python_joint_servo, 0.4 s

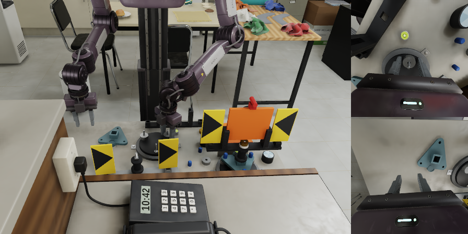R joints -25 -5 9 107 4 -82 -19, 311 -269 112, 0 0 -100, -10 100 0, 44. L joints 8 18 -52 80 -45 -64 41, 309 50 38, -1 0 -100, 79 61 -1, 44. Torso joints 930. Base. Camera 1193 -2 764, -81 7 -58, 7 100 3
right.servo_j([-0.433, -0.085, 0.158, 1.872, 0.062, -1.432, -0.338])
right.gripper.move(0.044)
left.servo_j([0.142, 0.316, -0.901, 1.402, -0.783, -1.121, 0.721])
left.gripper.move(0.044)
torso.move(0.930)
base.move(0.000, 0.000, 0.000)

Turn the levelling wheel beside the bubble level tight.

right.servo_j([-0.432, -0.085, 0.157, 1.871, 0.063, -1.432, -0.337])
left.servo_j([-0.043, 0.238, -0.719, 1.455, -0.462, -1.229, 1.118])
